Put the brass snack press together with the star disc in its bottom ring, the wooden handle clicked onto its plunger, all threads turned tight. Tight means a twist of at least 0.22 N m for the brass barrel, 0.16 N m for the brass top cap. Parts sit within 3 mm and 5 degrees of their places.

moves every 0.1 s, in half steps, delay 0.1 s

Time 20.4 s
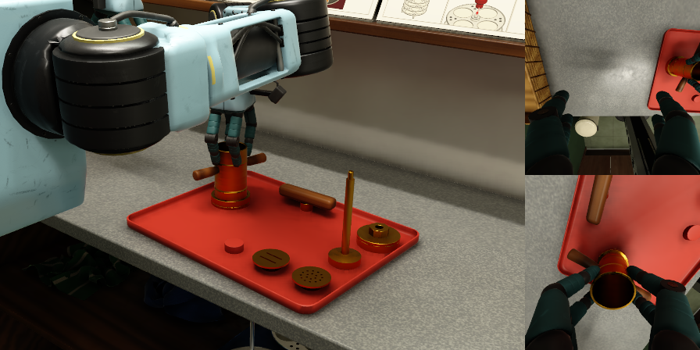C524 R487611516499600500460500408033t520477629i519526630m481529631r481473631e507547442 L436577545500600500578500437112t519566631i519434631m481434631r481566631e363534527

R500508500500652500500i502451467m502448465r502551465e496500506
R500508500500654500500t498531486i502451467m502448465r502551465e496500506
R500508500500654500500i502451467m502448465r502551465e495496504
R502508499500654500500i502451467m502448465r502551465e496498506
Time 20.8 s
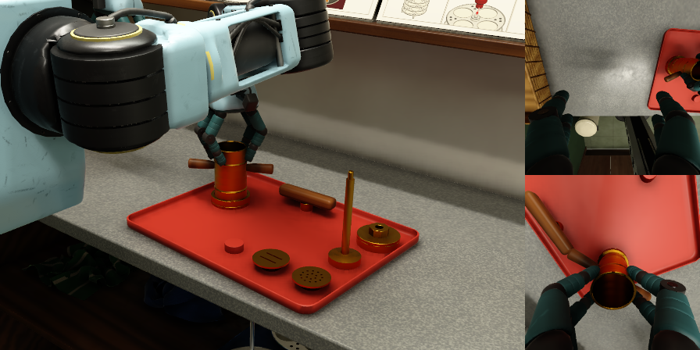C524 R487611515500600500405500469033t519477629i519526630m481529631r481473631e507546442 L436577545500600500578500437112t519566631i519434631m481434631r481566631e363534528

R502508499500654500500i502451467m502448465r502551465e496500506
R502508499500654500500i502451467m502448465r502551465e496500506
R504508499498654501500i502451467m502448465r502551465e494500506
R504508499498654501500i502451467m502448465r502551465e493498504
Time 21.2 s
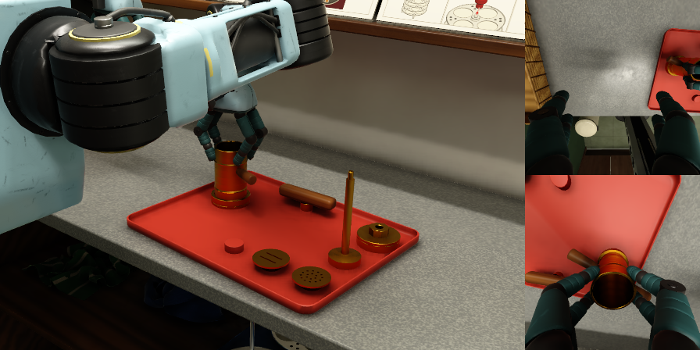C524 R487611516500600501415500553033t519477629i519526630m481529631r481473631e506544442 L436577545500600500578500437112t519566631i519434631m481434631r481566631e363534528

R506508498500654500500i502451467m502448465r502551465e494496506
R506508498500654500500i502451467m502448465r502551465e494496506
R505508496500654500500i502451467m502448465r502551465e495494504
R505508496501654502500i502451467m502448465r502551465e497498503
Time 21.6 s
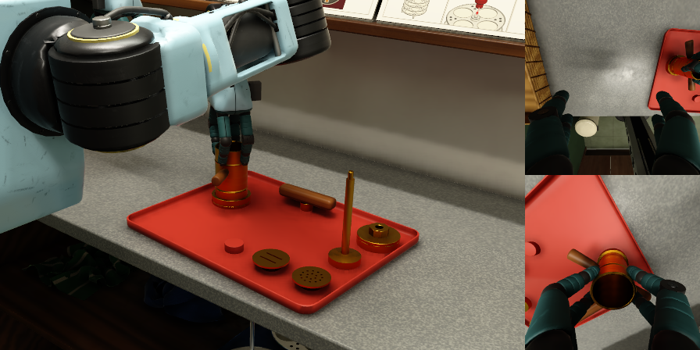C524 R486612516501600500485500599033t519477629i519526630m481529631r481473631e506543443 L436577545500600500578500437112t519566631i519434631m481434631r481566631e363534528

R504508494501654502500i502451467m502448465r502551465e497496503
R504508494501654502500i502451467m502448465r502551465e497498503
R504508492501656502500i502451467m502448465r502551465e496494506
R502508493501654502500i502451467m502448465r502551465e497496503
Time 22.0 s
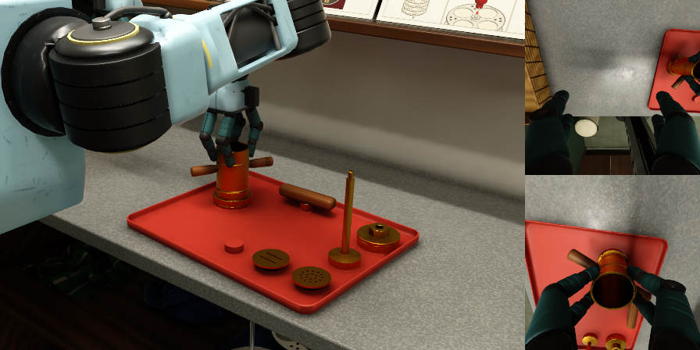C524 R487612516500600500565500576033t519477629i519526630m481529631r481473631e505541443 L436577545500600500578500437112t519566631i519434631m481434631r481566631e363534528

R500508494501654502500i502451467m502448465r502551465e497498503
R500508494500654500500i502451467m502448465r502551465e493494504
R498508494500654500500i502451467m502448465r502551465e493496504
R498508494501654502500i502451467m502448465r502551465e493492504
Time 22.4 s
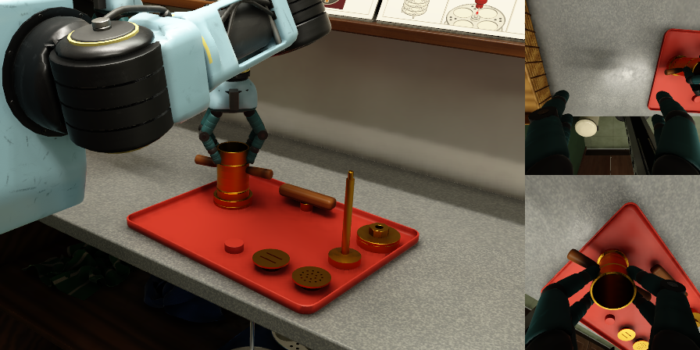C524 R487612516500600500600499499033t519477629i519526630m481529631r481473631e504540443 L437577545500600500578500437112t519566631i519434631m481434631r481566631e363534528

R498508494501648502500t498530486i502451467m502448465r502551465e493492504
R498508494501636502500i502451467m502448465r502551465
R499508496500606500500i502451468m502448465r502551465
R497508497500564500500i502451468m502448465r502551465
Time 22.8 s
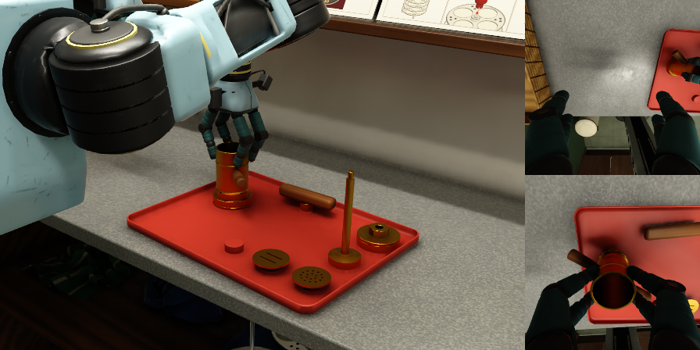C524 R488612516500600500568500427033t519477629i519526630m481529631r481473631e503538443 L437577545500600500578500437112t519566631i519434631m481434631r481566631e363534527

Ri502451468m502448465r502551465
Ri502451468m502448465r502551465
Ri502451468m502448465r502551465
Ri502451468m502448465r502551465
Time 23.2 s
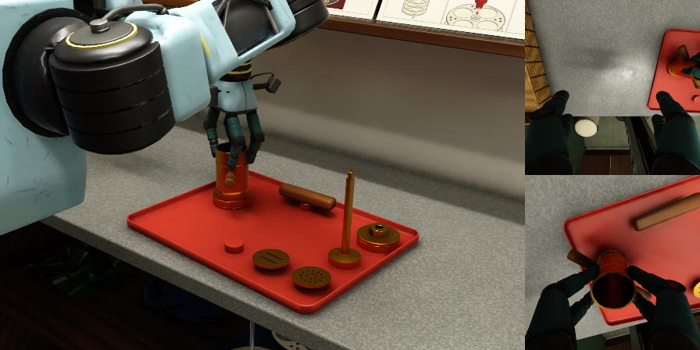C524 R488612516500600499552500415033t519477629i519526630m481529631r481473631e503537443 L437577545500600500578500437112t519566631i519434631m481434631r481566631e363534527

R497508497t499524491i502460479m502457477r502542477
R499504496t500508498i501485496m501483496r501516496
R499502496t500499500i500501500m500501500r500499500
R499500498t500497500i500503500m500503500r500497500
R499500498502496499500t499495500i500504500m500505500r500495500
R499500496500480500500t499490501i500508500m500507500r500492500
R499500496500456500500t499489501i500508500m500507500
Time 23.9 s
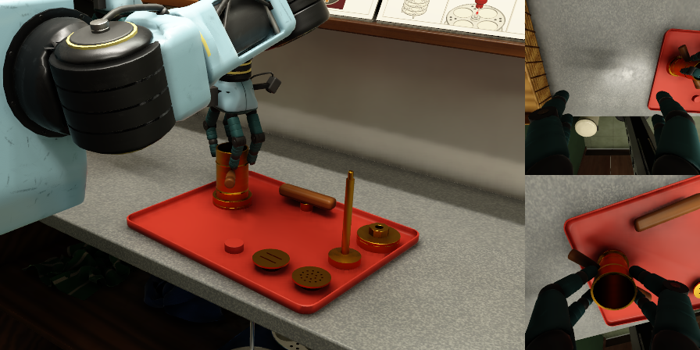C524 R488612516500600500554500416042t519472630i519530631m481534631r481469631e503537443 L436577545500600500578500437112t519566631i519434631m481434631r481566631e363534527

R501498496500420500500t500493501m500503500r500496500
R501498497500388500500i500502500m500499500e502510499
R501498497500368500500
R501500496500358500500
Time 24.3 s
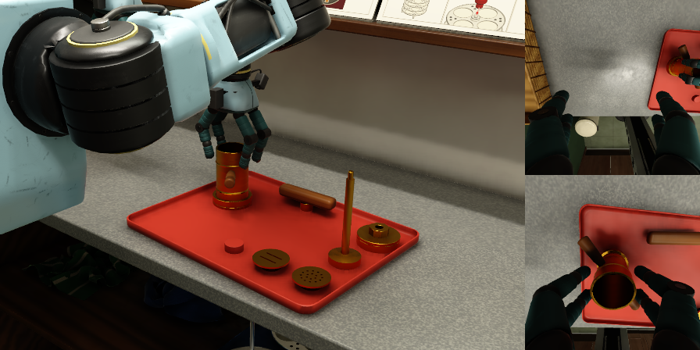C524 R488612516500600499586500448057t519463631i519537631m481537631r481464631e504538443 L436577545500600500578500437112t519566631i519434631m481434631r481566631e363534527

R501500496500356500500e504514499
R501498496501354502500
R499498498501354502500e502512499
R499498498500354500500
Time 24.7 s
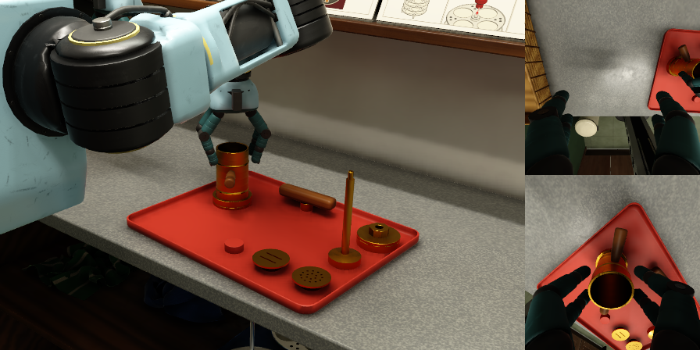C524 R488612516500600500596500527057t519463631i519536631m481536631r481464631e505540443 L436577545500600500578500437112t519566631i519434631m481434631r481566631e363534527

R501500497500356500500
R501500496500356500500e502512499
R501500496500356500500
R499498496500354500500e500508500
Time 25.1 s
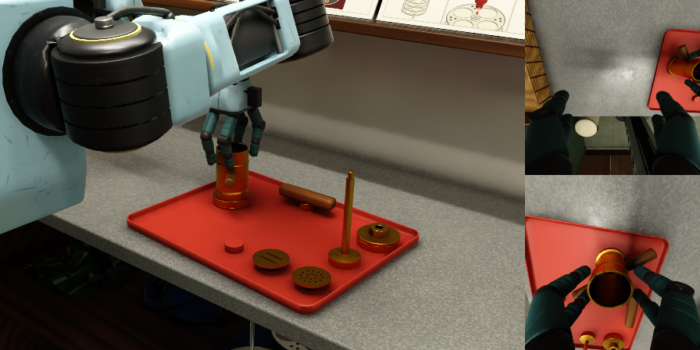C524 R488612516500600500546500589057t519463631i519536631m481536631r481464631e506542443 L436577545500600500578500437112t519566631i519434631m481434631r481566631e363534528

R499498498500354500500
R501498497500354500500e499508503
R501500497500354500500
R501500497500354500500
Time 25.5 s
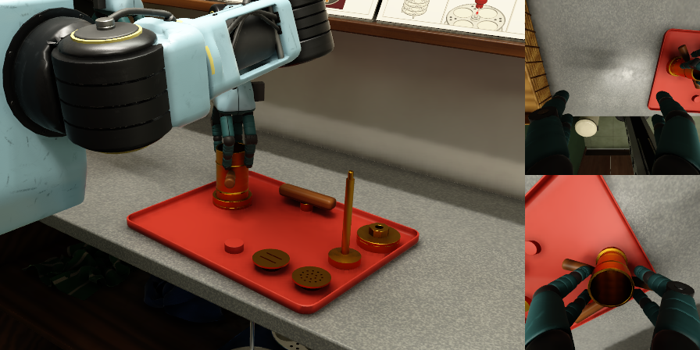C524 R488612516500600500465500594057t519463631i519536631m481536631r481464631e506543442 L436577545500600500578500437112t519566631i519434631m481434631r481566631e363534527

R499500496500354500500e500510500
R499498496500356500500
R499498496500356500500e498502501
R501498496500354500500
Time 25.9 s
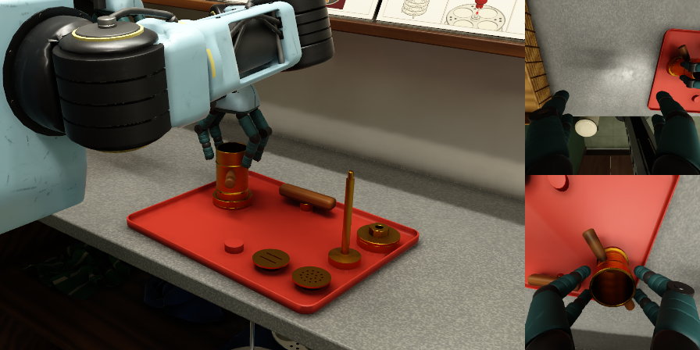C524 R488612516500600500408500538057t519463631i519536631m481536631r481464631e506545442 L436577545500600500578500437112t519566631i519434631m481434631r481566631e363534527

R501500497500354500500
R501500497500354500500
R499500498500356500500e496506501
R499498496502356499500
